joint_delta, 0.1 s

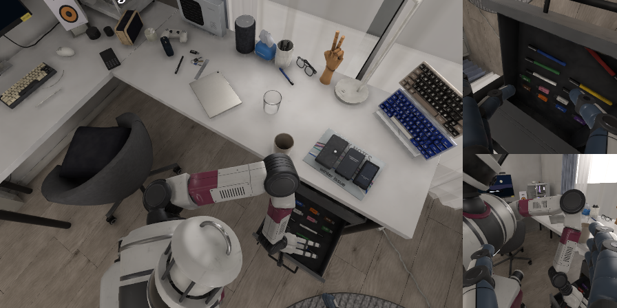R joints 166 68 58 121 11 -58 -1, 496 -110 647, -28 96 -7, 96 29 1, 126, tips 0 -75 145, 23 74 147, 0 74 147, -23 74 147. L joints 139 0 31 113 32 51 -65, 626 50 161, 53 -8 -84, -69 53 -49, 77, tips 0 52 146, 23 -98 133, 0 -42 147, -23 -100 132. Torso joints 16. Camera 410 40 1250, 2 41 -91, 98 -20 -7

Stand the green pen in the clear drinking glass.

R499500500500500500499500 L516495470480482424437490t500497499i500496496m500504498r500497497
